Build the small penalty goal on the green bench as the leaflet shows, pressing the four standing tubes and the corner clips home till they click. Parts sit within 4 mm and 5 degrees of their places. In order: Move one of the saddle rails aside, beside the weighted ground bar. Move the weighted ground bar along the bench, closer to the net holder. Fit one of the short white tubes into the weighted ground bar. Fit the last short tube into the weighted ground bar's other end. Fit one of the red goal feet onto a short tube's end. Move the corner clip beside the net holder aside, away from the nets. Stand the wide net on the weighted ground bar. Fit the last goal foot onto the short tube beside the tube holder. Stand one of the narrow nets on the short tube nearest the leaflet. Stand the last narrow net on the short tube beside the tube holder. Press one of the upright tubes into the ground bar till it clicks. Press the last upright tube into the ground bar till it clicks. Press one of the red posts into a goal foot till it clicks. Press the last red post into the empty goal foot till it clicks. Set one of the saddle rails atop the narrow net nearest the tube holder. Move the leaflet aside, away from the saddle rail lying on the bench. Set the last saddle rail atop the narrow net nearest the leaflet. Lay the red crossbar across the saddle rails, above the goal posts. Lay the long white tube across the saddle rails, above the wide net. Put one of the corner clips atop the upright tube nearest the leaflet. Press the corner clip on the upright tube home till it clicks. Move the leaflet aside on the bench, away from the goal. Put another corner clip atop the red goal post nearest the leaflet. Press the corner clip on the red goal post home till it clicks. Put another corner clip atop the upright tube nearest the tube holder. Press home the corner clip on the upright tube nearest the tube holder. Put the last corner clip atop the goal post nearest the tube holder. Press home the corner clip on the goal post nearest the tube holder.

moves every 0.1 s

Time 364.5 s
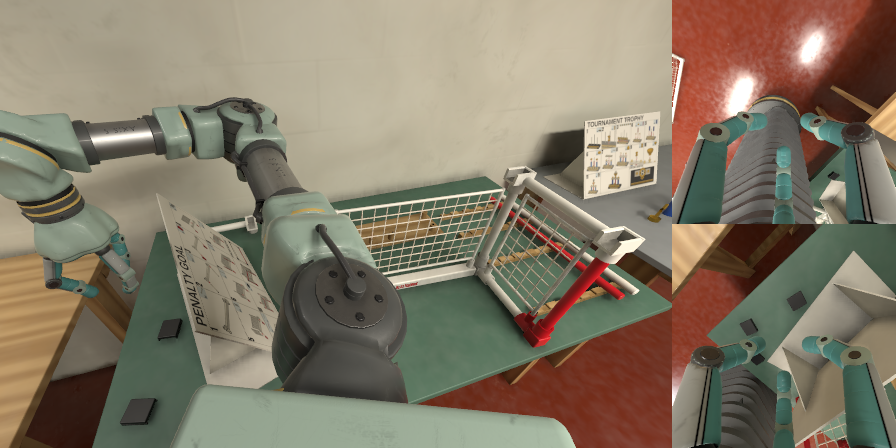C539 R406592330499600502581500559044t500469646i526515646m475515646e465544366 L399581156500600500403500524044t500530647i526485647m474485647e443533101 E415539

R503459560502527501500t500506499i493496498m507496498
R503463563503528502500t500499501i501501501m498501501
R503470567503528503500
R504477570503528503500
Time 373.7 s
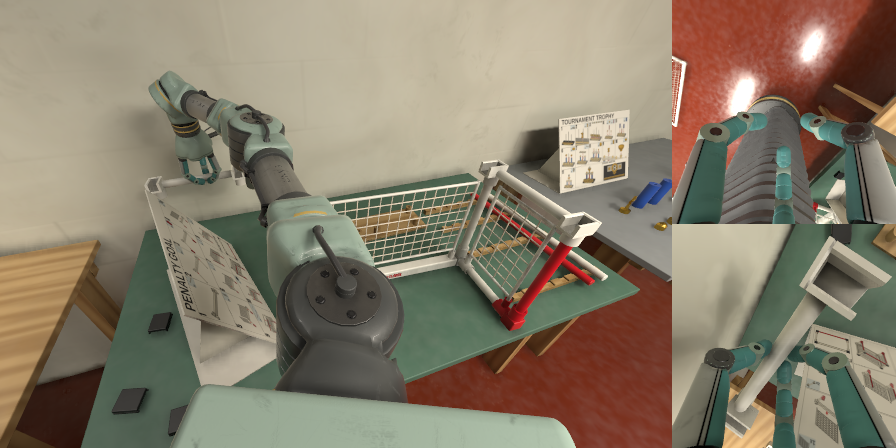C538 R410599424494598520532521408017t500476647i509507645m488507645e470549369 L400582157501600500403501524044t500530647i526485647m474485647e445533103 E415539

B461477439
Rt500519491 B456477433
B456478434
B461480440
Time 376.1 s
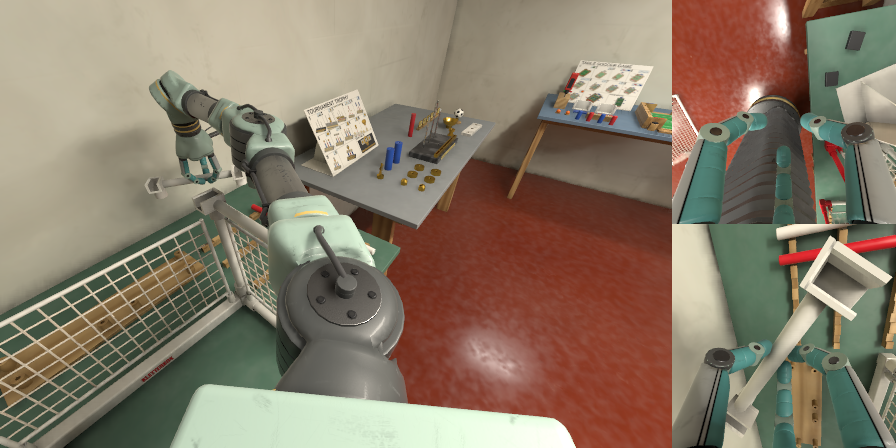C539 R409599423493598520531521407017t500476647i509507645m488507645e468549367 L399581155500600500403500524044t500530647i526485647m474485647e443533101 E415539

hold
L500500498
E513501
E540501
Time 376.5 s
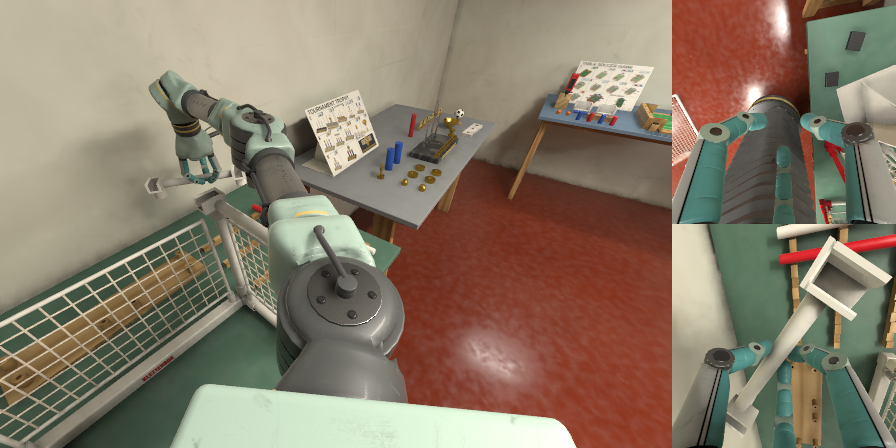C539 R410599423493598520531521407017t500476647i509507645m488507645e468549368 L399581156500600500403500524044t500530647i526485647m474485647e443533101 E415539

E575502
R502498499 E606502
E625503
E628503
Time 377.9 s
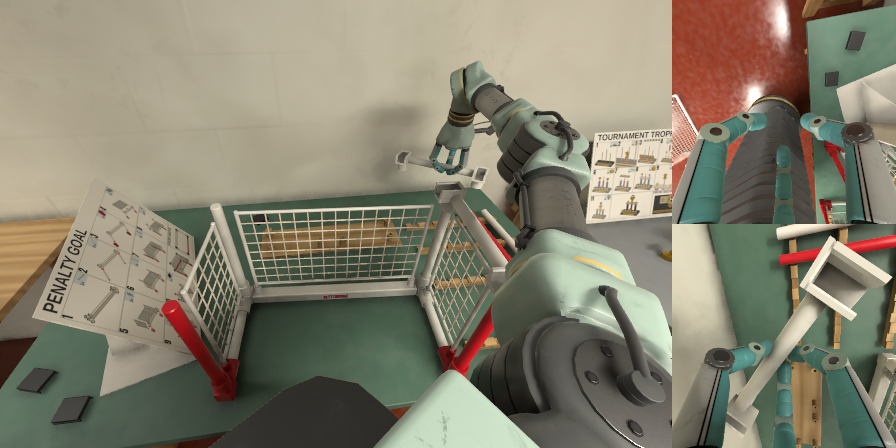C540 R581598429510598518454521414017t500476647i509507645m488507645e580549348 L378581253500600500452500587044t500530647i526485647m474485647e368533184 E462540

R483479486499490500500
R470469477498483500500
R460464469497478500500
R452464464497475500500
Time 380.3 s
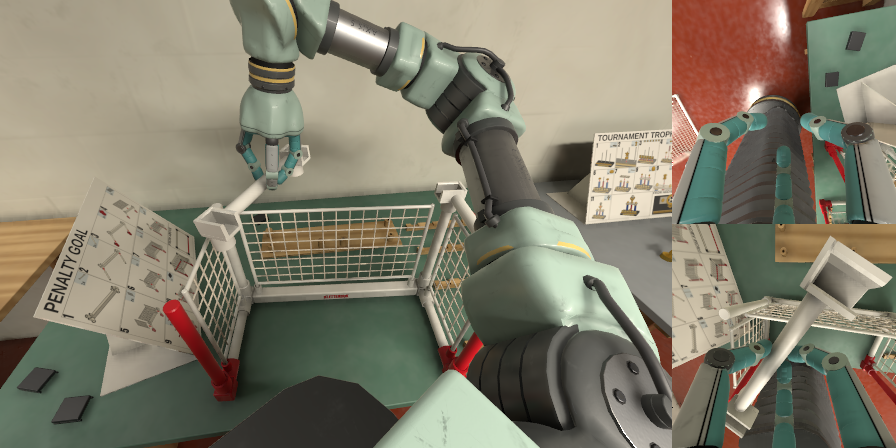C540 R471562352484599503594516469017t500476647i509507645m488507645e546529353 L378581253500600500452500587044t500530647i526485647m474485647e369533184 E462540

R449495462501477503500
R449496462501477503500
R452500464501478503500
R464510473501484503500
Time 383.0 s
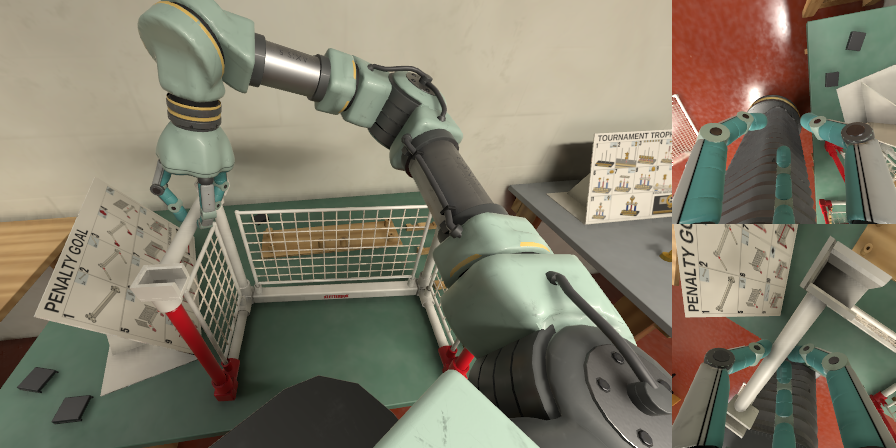C540 R448568336475597495596525508017t500476647i509507645m488507645e527534353 L378581253500600500452500587044t500530647i526485647m474485647e369533184 E462540

R502504499500500501500
R501505499
R501504499
R501504499
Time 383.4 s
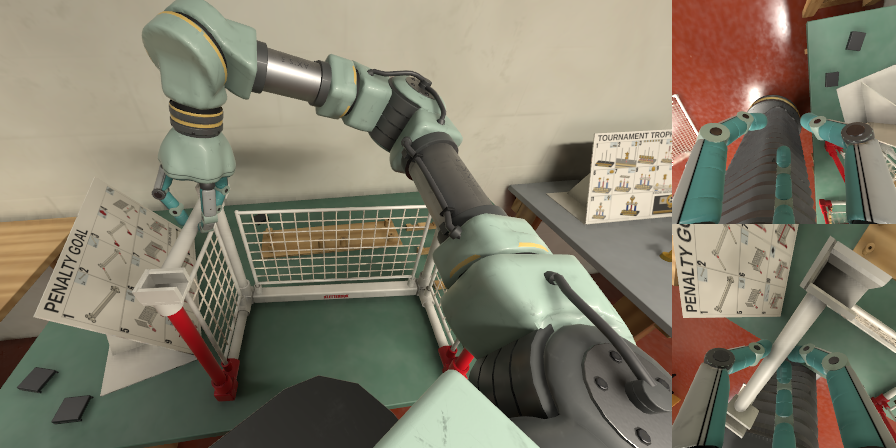C540 R448570335474596495596526508017t500476647i509507645m488507645e528536354 L378581253500600500452500587044t500530647i526485647m474485647e369533184 E462540

R502503499
R502502499
hold
hold
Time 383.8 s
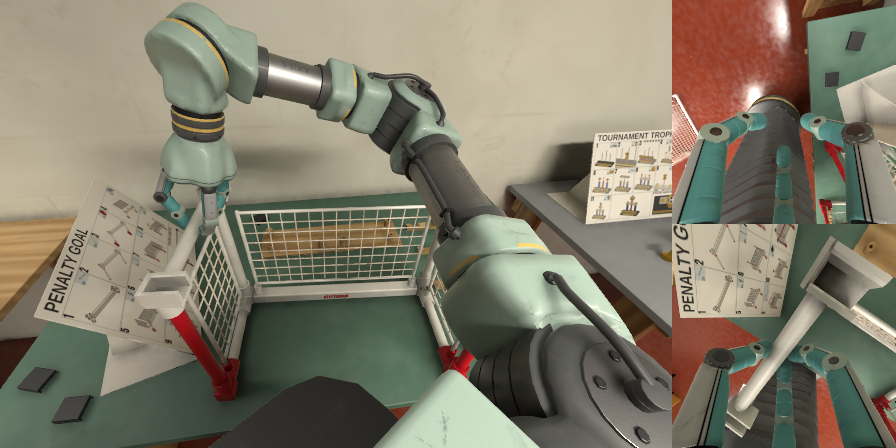C540 R448571335474596495596526508017t500476647i509507645m488507645e528536354 L378581253500600500452500587044t500530647i526485647m474485647e369533184 E462540

hold
R501502500
R501505500
R501508500
R502508499
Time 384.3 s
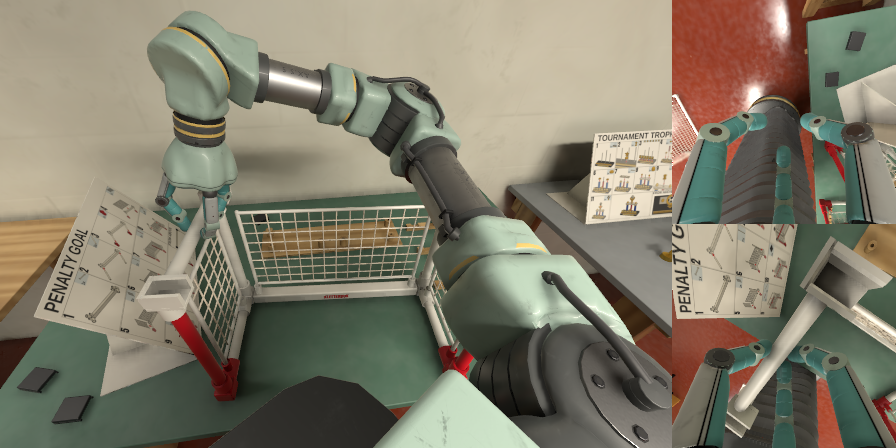C540 R448573335474596495596526508017t500476647i509507645m488507645e528538354 L378581253500600500452500587044t500530647i526485647m474485647e369533184 E462540

R502509499
R502508499
R501505500
hold
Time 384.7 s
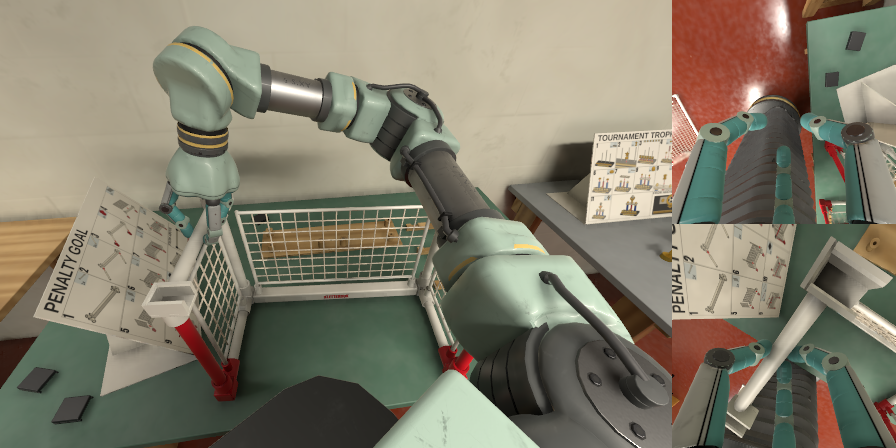C540 R448576335474596495596526508017t500476647i509507645m488507645e528540355 L378581253500600500452500587044t500530647i526485647m474485647e369533184 E462540

hold
Rt500515494i496494497m501493498 L502488499
Rt500505498i499497499m500497499 L501477500
Rt500499500i501500500m499500500 L501462500
R502498499t500498500i503500500m498501500 L501454500
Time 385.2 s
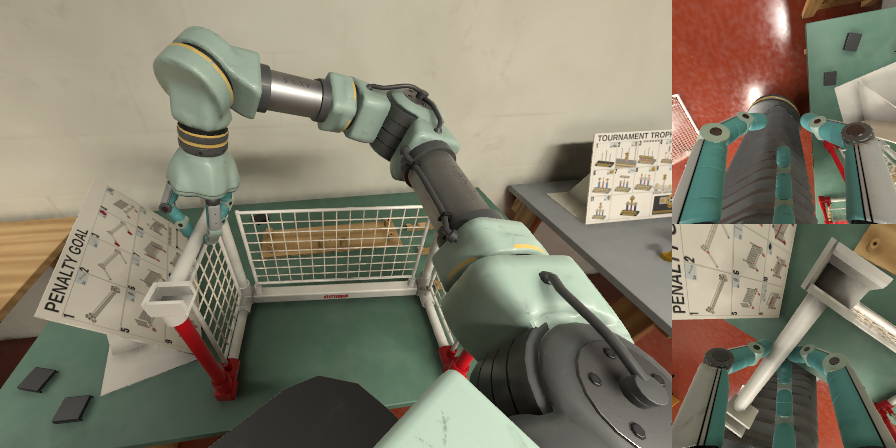C540 R448576335474596495596526508018t500476647i509508645m488508645e528540355 L379576253500600500452500588044t500530647i526485647m474485647e370530185 E462540

R502490499t500497500i504501500m497501500 L502455500
R502479499t500496499i505502500m495502500 L502463500
R501471500t500492499i516507501m488506501 L502477499
R501470499t500496499i514506501
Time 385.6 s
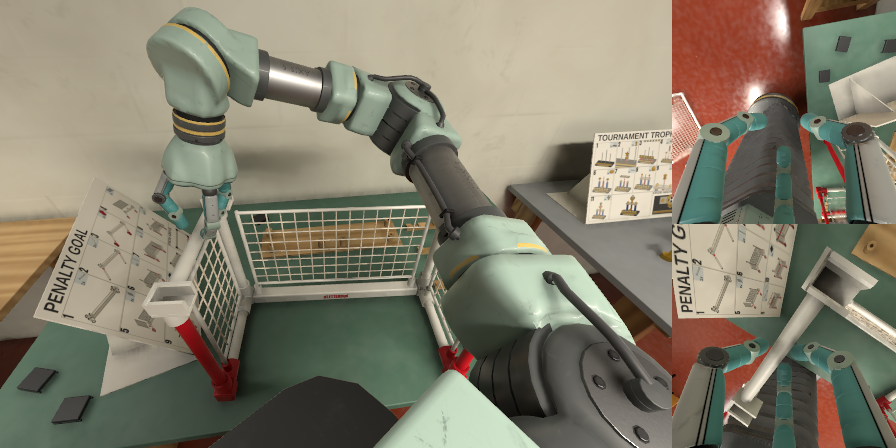C540 R448571335474596495596526508030t500470647i515511645m483510645e528536354 L378562253500600500452500587044t500530647i526485647m474485647e372522186 E462540

R501479499t500499500m492505502
Rt500502500m496502501
Rt500502500
hold
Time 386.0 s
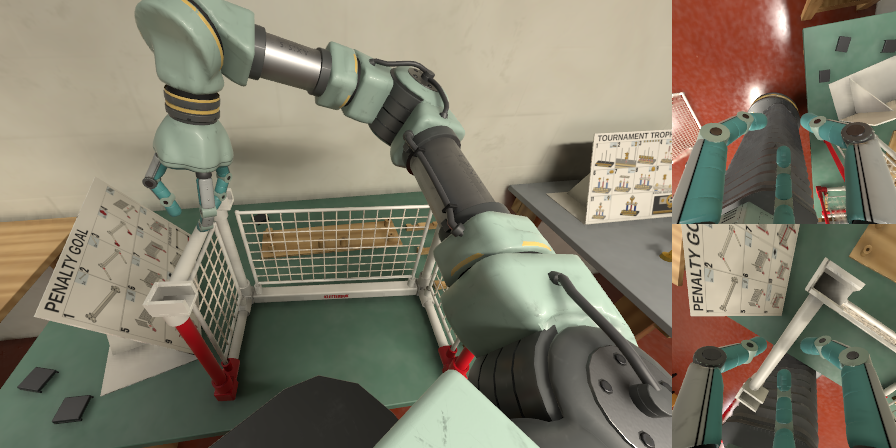C540 R448566335474596495596526508044t500469647i526515646m475515646e528533353 L379561253500600500452500587044t500530647i526485647m474485647e372522186 E462540

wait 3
L502498500
hold
hold
B500499496
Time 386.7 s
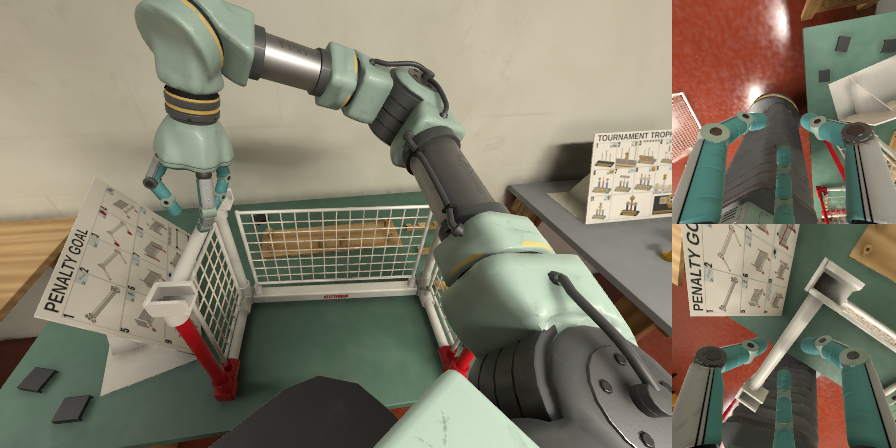C540 R448566335474596495596526508044t500470647i526516646m475515646e527533353 L379561253500600500452500587044t500530647i526485647m474485647e372522186 E462540

B499496487
B497491472
B495487458
B494483445
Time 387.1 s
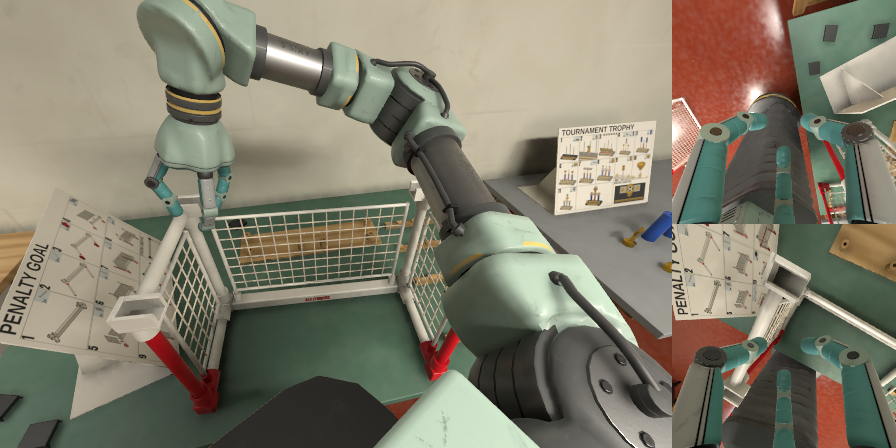C540 R448566336474597495596526508044t500470647i526515646m475515646e526533354 L379561254500600500452500587044t500530647i526485647m474485647e373522184 E462540

B493480436
B492478429
B491477425
B491477424
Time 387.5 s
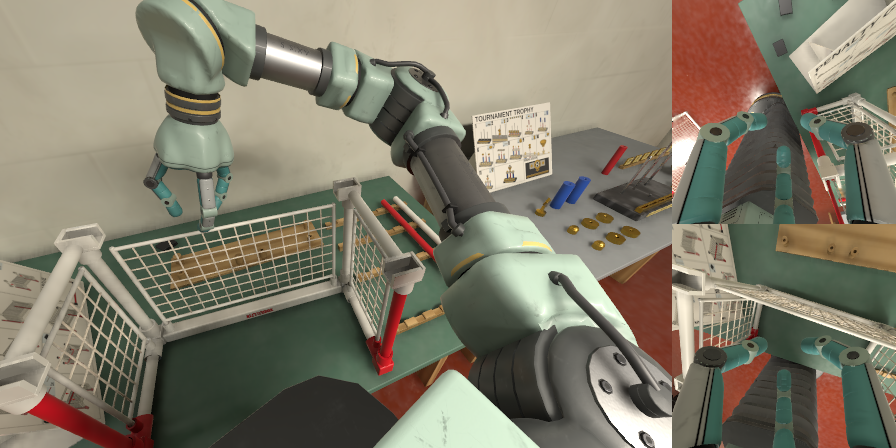C540 R448566335474596495596526508044t500470647i526515646m475515646e523533353 L379561253500600500452500588044t500530647i526485647m474485647e372522182 E462540

B492478427
B493480433
B493482441
B495485453
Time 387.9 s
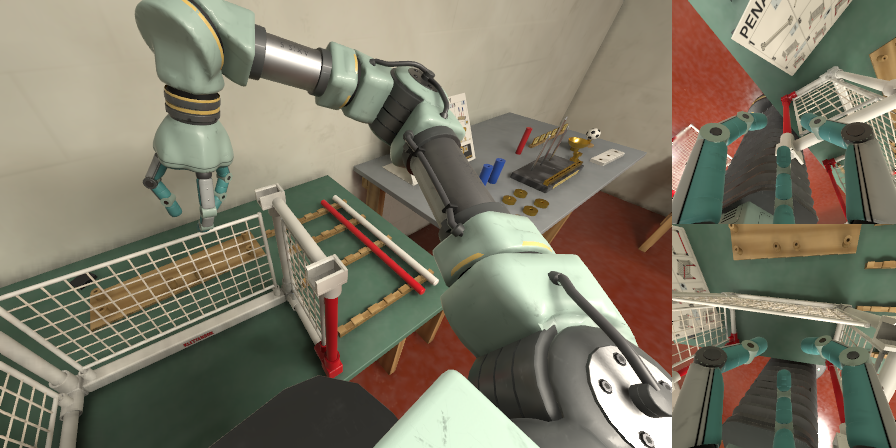C540 R448566335474596495596526508044t500470647i526516646m475515646e524533352 L379561253500600500452500587044t500530647i526485647m474485647e371522183 E462540

B497489467
B498494482
hold
hold
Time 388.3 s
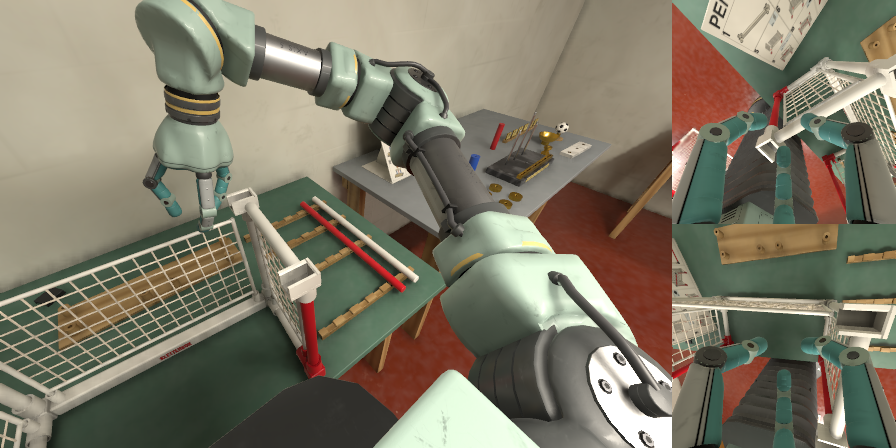C540 R447566335474596495596527508044t500470647i526516646m475515646e527533352 L378561253500600500452500587044t500530647i526485647m474485647e371522186 E462540

hold
hold
hold
hold
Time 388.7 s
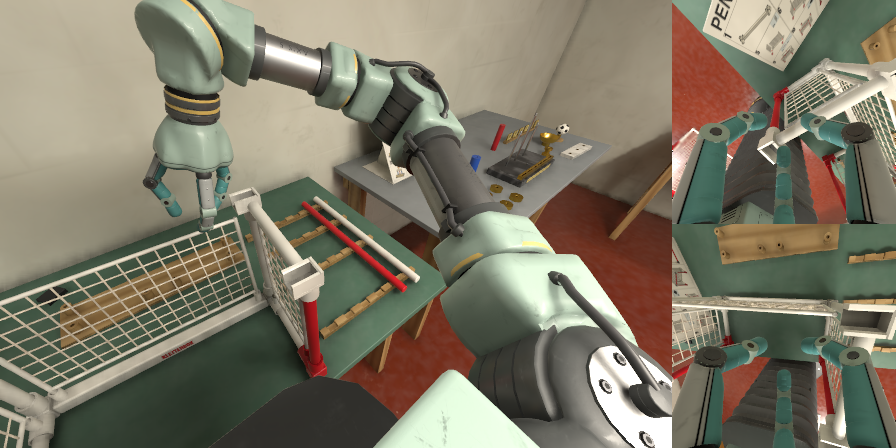C540 R448566335474596495596526508044t500470647i526516646m475515646e528533353 L379561253500600500452500587044t500530647i526485647m474485647e372522186 E462540

E508501
E531503
E565506
E597509
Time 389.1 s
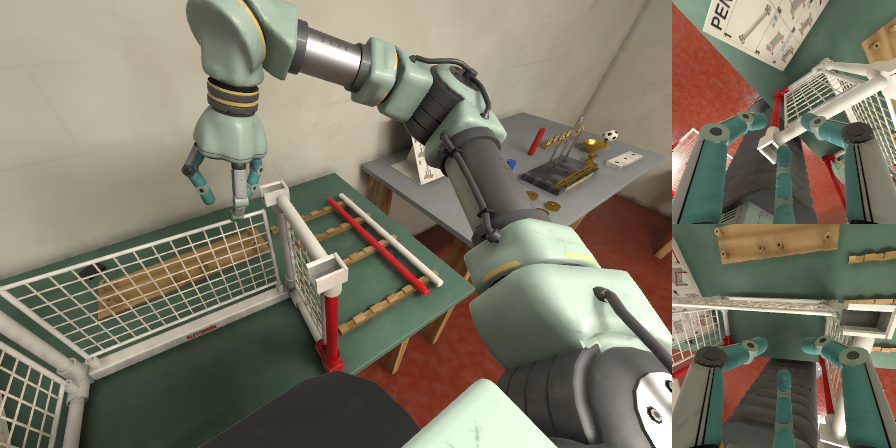C541 R464565342474596499596526494044t500470647i526516646m475515646e546532348 L384561272500600500465500594044t500530647i526485647m474485647e367522206 E471541

E617511
E619512
E603510
E571507
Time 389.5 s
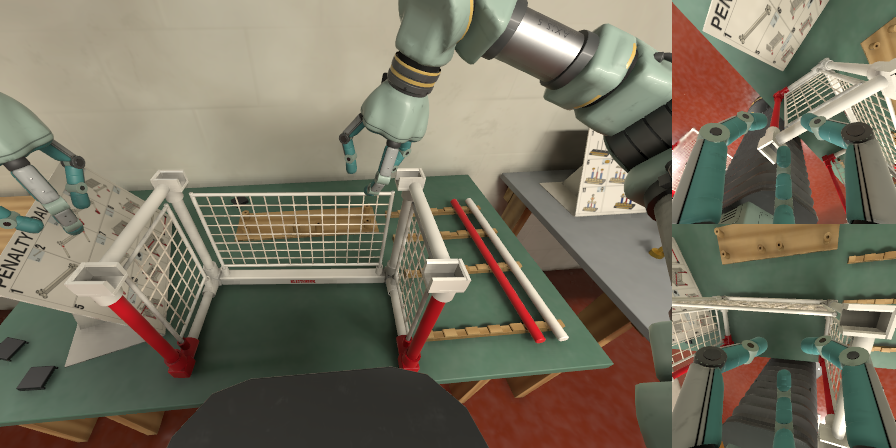C543 R520565347476596511583526450044t500470647i526516646m475515646e595531315 L416560321500600500512500599044t500530647i526485647m474485647e371521271 E498543

hold
hold
hold
hold
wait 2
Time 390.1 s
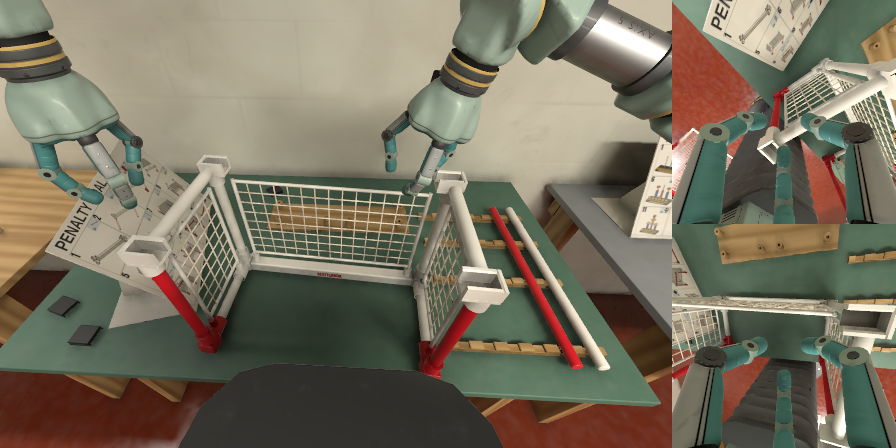C544 R531564345477596513578526443044t500470647i526516646m475515646e602531306 L425559329500600500521500598044t500530647i526485647m474485647e376520282 E503544

R512495493498507500500
R525491487496514501500
R544485481494525501500
R557483479492532501500
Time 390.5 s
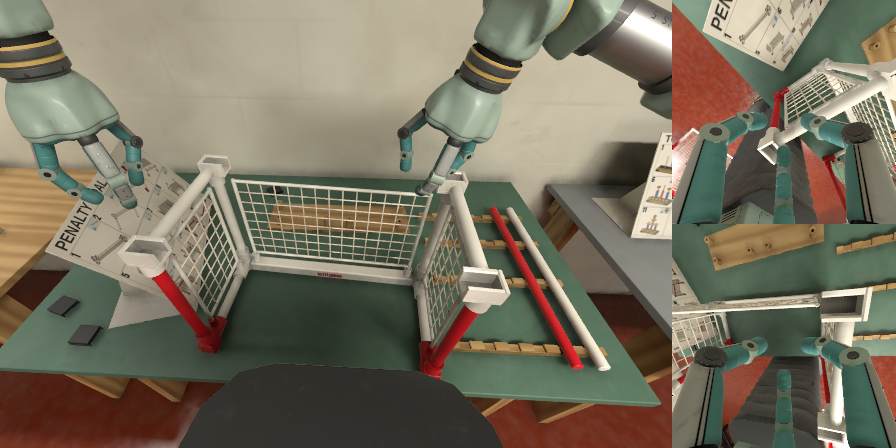C544 R538562342478597513569524432044t500470647i526515646m475515646e608530302 L425559328500600500521500598044t500530647i526485647m474485647e376520282 E503544

R568483486491539501500
R572488495490541501500
R572495509490542501500
R569504517490541500500
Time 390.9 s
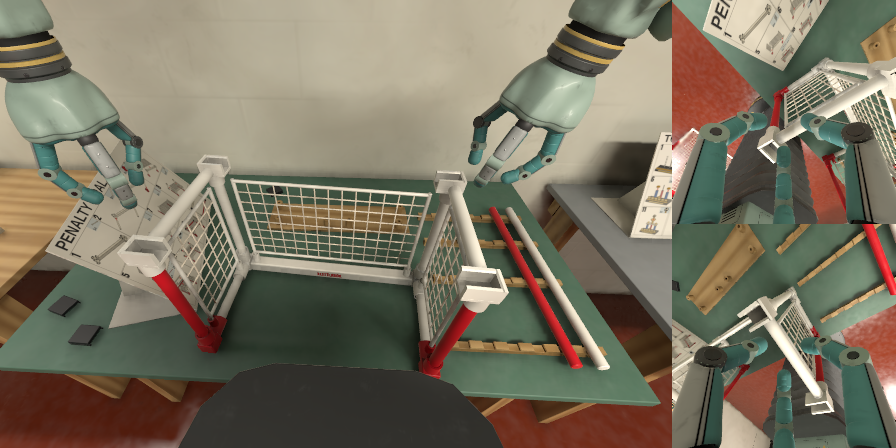C544 R562558340482598511528516405044t500470647i526515646m475515646e620529291 L425559329500600500521500598044t500530647i526485647m474485647e375520283 E503544

R563518521492541500500
R557532519493541499500
R548544515495539499500
R541550512495537498500
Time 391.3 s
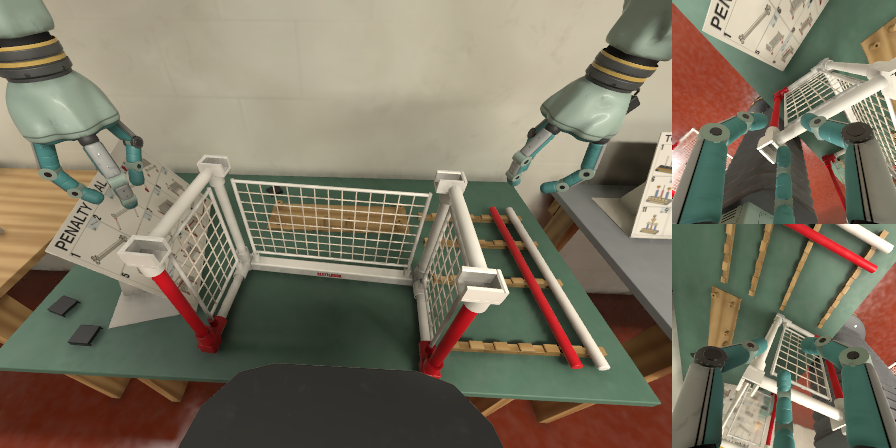C544 R583568347487599509478506403044t500470647i526515646m475515646e626534286 L425559329500600500521500598044t500530647i526485647m474485647e375520282 E503544

R536554510496535498500
R534555510496535499500
R533555510497535499500
R533555510497535499500
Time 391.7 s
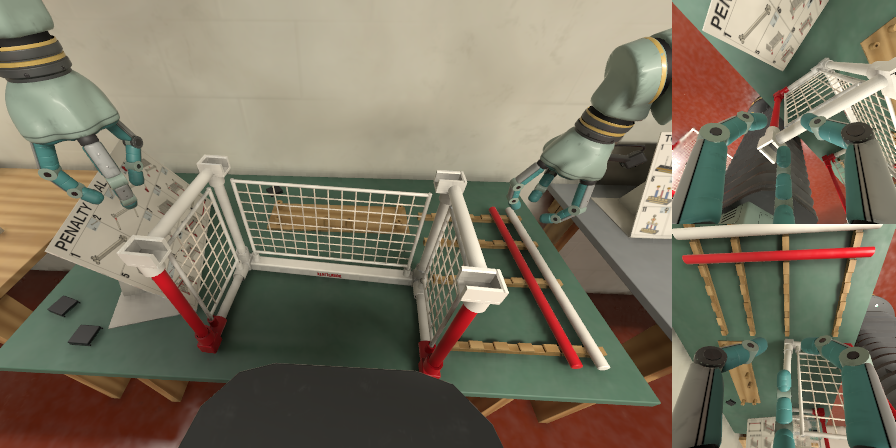C544 R596587351492599508439502421044t500470647i526515646m475515646e629545284 L425559329500600500521500598044t500530647i526485647m474485647e375520282 E503544

R533555510497535498500
R533556510496535498500
R533555510496535499500
R533555510496535499500
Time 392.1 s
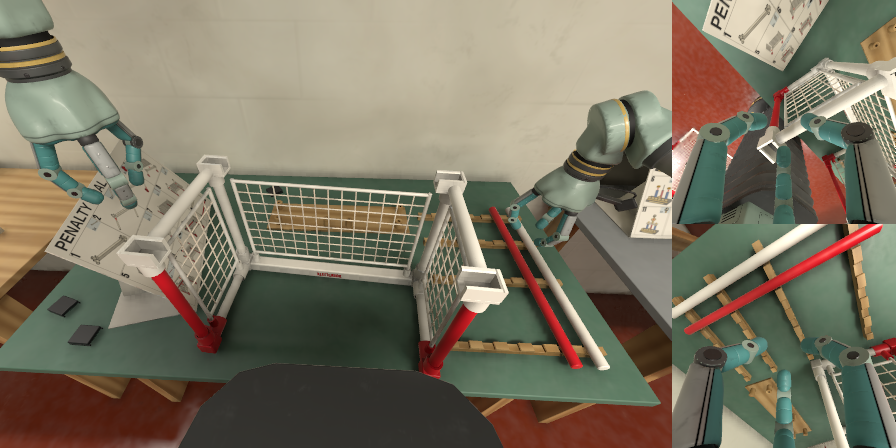C544 R607607355497600505412499453044t500470647i526515646m475515646e629556284 L425559329500600500521500598044t500530647i526485647m474485647e375520282 E503544

R533555510497535499500
R532554509497534498500
R528546508497529498500
R522537506498523499500
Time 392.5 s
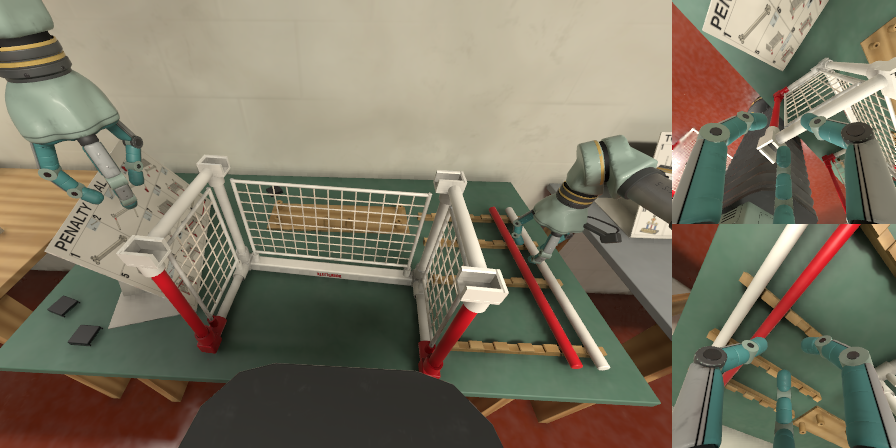C544 R619627358499600501400499493044t500470647i526515646m475515646e626565287 L425559329500600500521500598044t500530647i526485647m474485647e375520282 E503544

R514521503499514499500
hold
R501500499
hold
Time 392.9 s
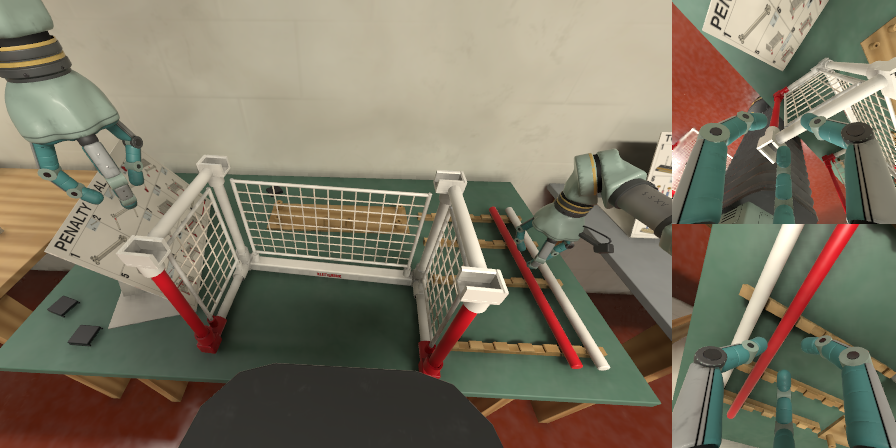C544 R622632359500600500400500505044t500470647i526515646m475515646e625568288 L425559328500600500521500598044t500530647i526485647m474485647e375520282 E503544

hold
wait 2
R499498499
R498498499
hold
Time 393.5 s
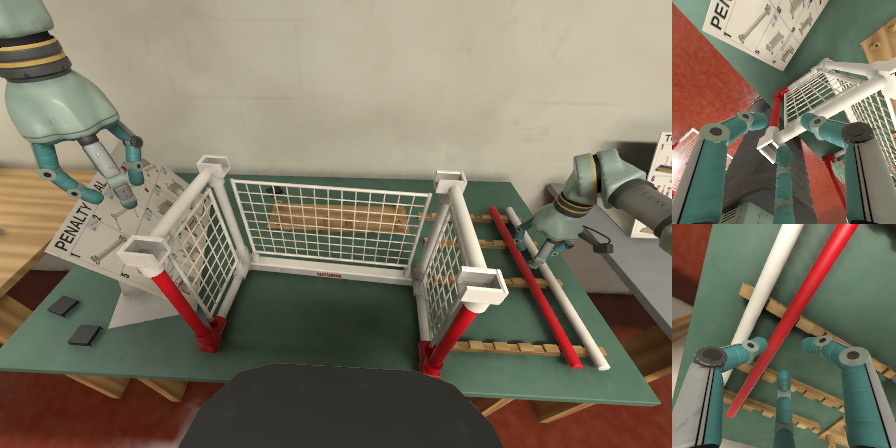C544 R622632359500600500400500505044t500470647i526515646m475515646e625568288 L425559329500600500521500598044t500530647i526485647m474485647e375520282 E503544

R498498499
hold
hold
hold
R500507499
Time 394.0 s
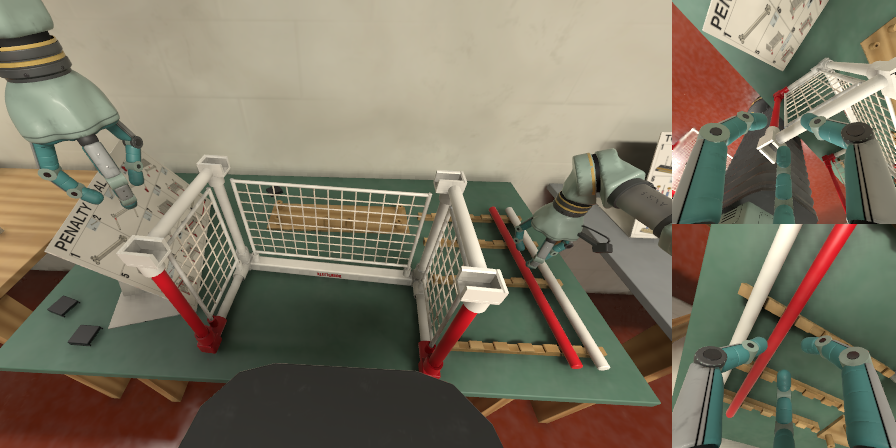C544 R622632359500600500400500505044t500470647i526515646m475515646e625568289 L425559329500600500521500598044t500530647i526485647m474485647e375520282 E503544

R501516499
R501525499
R501527500
R500525500
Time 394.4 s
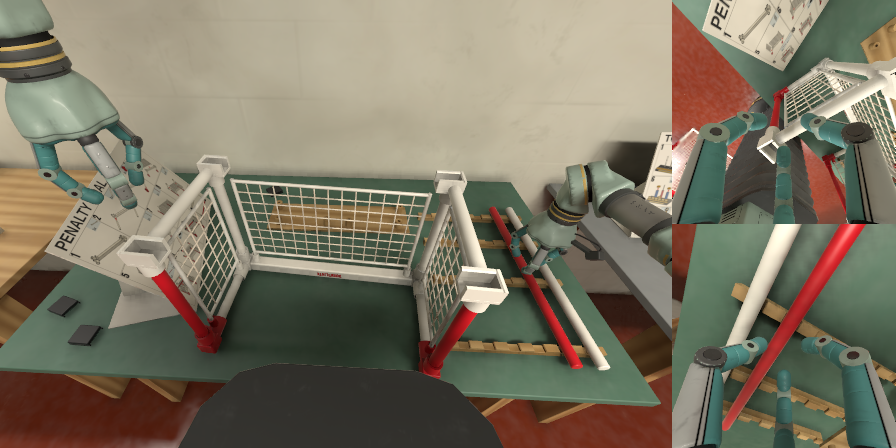C544 R622640359500600500400500505044t500470647i526515646m475515646e623572289 L425559329500600500521500598044t500530647i526485647m474485647e375520282 E503544

R500521499
R500513499
hold
Ri500500501
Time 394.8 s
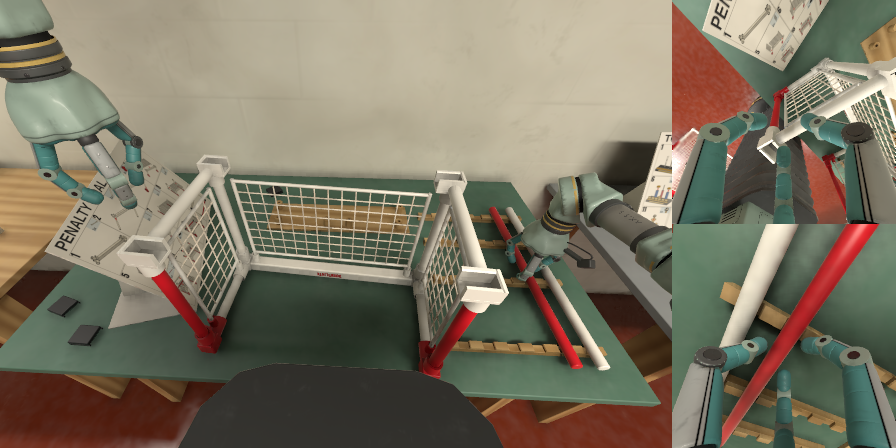C544 R622645360500600500400500505044t500470647i526515646m475515646e622575290 L425559329500600500521500598044t500530647i526485647m474485647e375520282 E503544

hold
hold
Rt500505500i497498501m504498500
hold
Rt500505500i496498500m504498500
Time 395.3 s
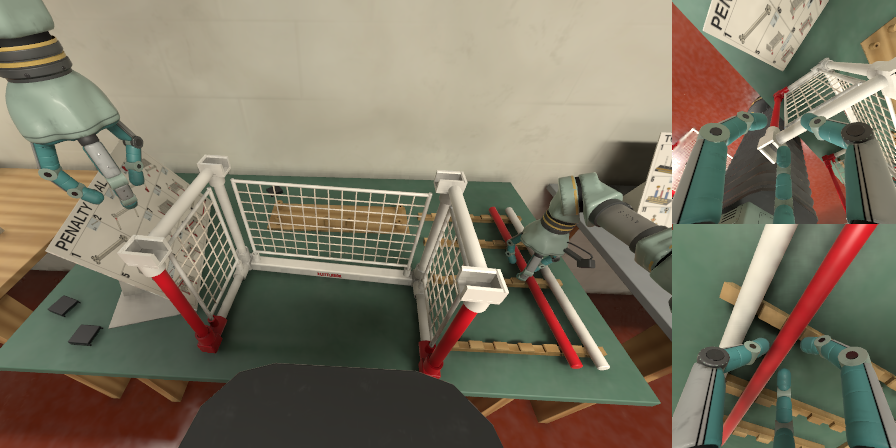C544 R622645360500600500400500505039t500473647i526515647m477513646e622575290 L425559329500600500521500598044t500530647i526485647m474485647e376520283 E503544

Rt500505500i495498500m504498500
Rt500505500i495497500m504498500
Rt500501500m504498500
Rt500498500i496498500m504497500
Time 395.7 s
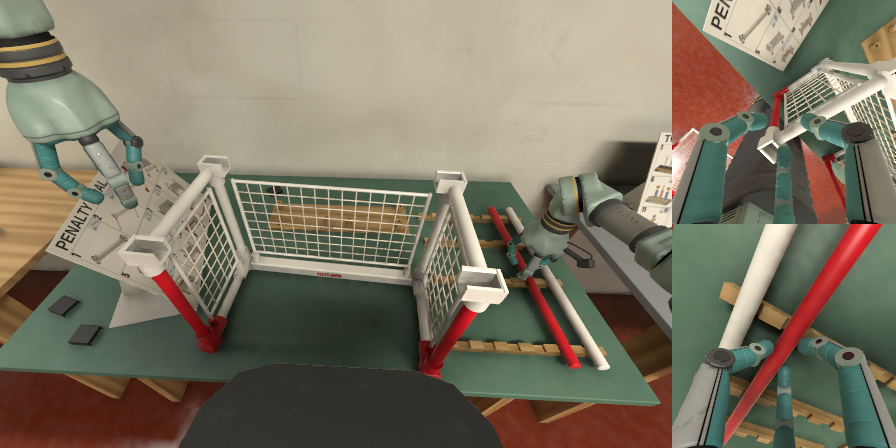C544 R622645360500600500400500505032t500478647i523513647m480512647e622575290 L425559329500600500521500598044t500530647i526485647m474485647e376520283 E503544

Rt500498500i496498500m504497500
Ri496498500m501498500
Ri496498500m499500500
Ri496497500
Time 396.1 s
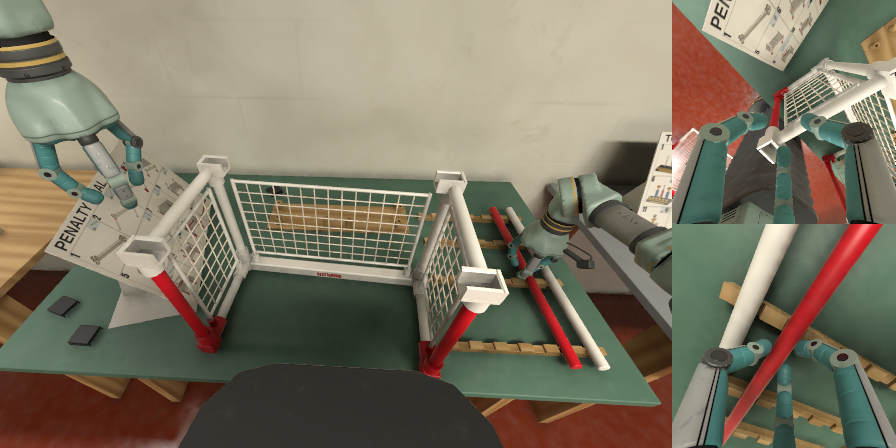C544 R622646360500600500400500505028t500475647i518511647m483510647e622575290 L425559329500600500521500598044t500530647i526485647m474485647e375520282 E503544

Ri496497500
Ri496497500
Ri495497500
Ri495496500
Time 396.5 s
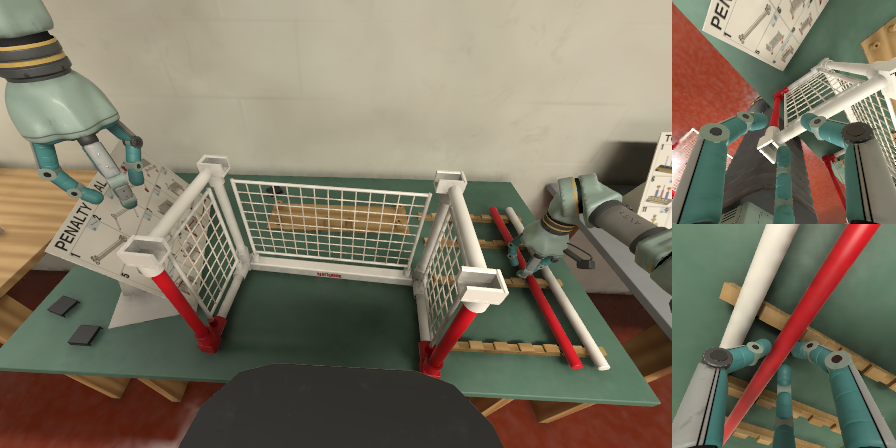C544 R623646360500600500400500505026t500475647i515509648m482511647e622575290 L425559329500600500521500598044t500530647i526485647m474485647e375520282 E503544

Ri494496499
Rt500502499i497497498m501499499
Rt500511496i487491492m512493494
Rt500520491i478486484m522487487
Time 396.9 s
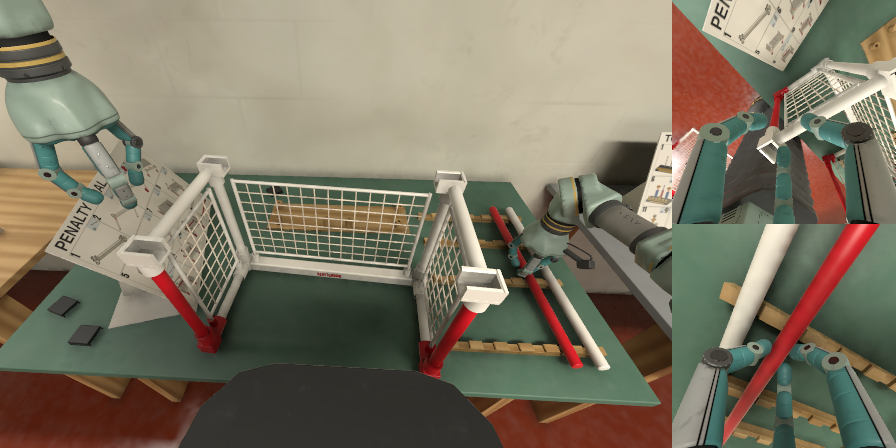C544 R623646360500600500400500505018t500476647i509508646m487508644e622575290 L425559329500600500521500598044t500530647i526485647m474485647e375520282 E503544

Rt500525488i472482478m526485482
Ri477483480m520486485
R499498498t500524488
hold
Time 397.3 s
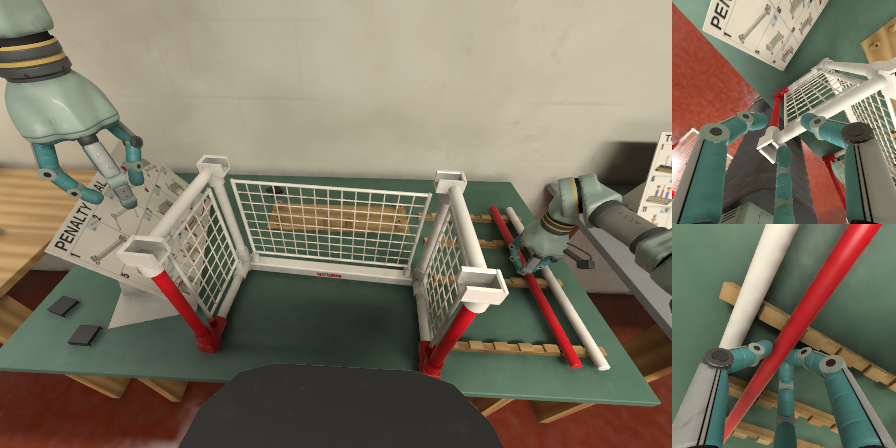C544 R622646359500600500400500505012t500477646i504507644m493507642e622575289 L425559329500600500521500598044t500530647i526485647m474485647e375520282 E503544

Ri480483482
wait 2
R499486499 L498496499
R497472498500499500500 L496493499
R489453494500495500500 L496493499
